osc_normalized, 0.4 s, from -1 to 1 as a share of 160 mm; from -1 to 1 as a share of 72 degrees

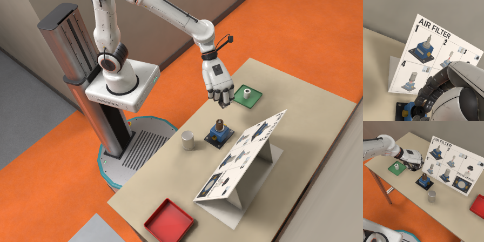R 592 -10 177, 0 -1 -100, 69 -72 1, 17, tips 22 49 176, 34 87 178, 8 87 178, -15 61 79, -31 59 72. Base. Camera 809 -790 1103, -29 53 -80, 92 38 -9

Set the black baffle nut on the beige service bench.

[-0.075, 0.459, -0.195, -0.001, -0.003, -0.124, 0.98, 0.000, 0.000, 0.000, 0.004, -0.007, 0.000, 0.001, -0.008, 0.000, 0.000, 0.000, 0.000, 0.000, 0.000, 0.000, 0.000, 0.000, 0.000]
